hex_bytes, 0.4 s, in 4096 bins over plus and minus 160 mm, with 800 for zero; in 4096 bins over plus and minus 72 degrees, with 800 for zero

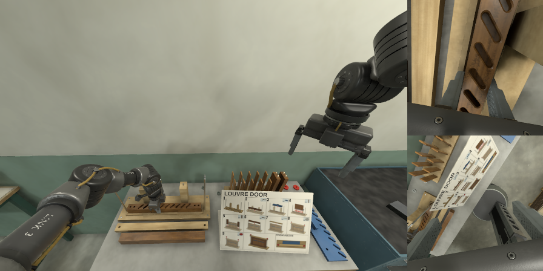R 313 272 275, 0 100 0, 71 0 -71, 110. L -253 784 413, 0 100 0, -2 0 100, 34. Base. Camera 835, 0 56 83, 100 0 0

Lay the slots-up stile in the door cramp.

8008077FE8008008005D17FF80081A8018087F8871800800800
